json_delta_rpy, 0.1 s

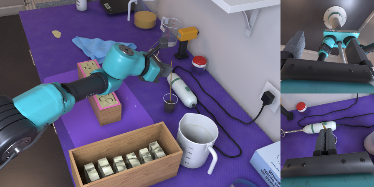R 965 -157 210, 87 -21 -46, -23 -97 0, 2. L 488 212 506, 0 0 -100, -13 -99 0, 94. Camera 378 -672 827, 50 53 -69, 77 -63 7

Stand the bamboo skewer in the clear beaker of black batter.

{"right": {"position": {"x": 0.7, "y": 0.1, "z": -9.5}, "grip": 0.00}}
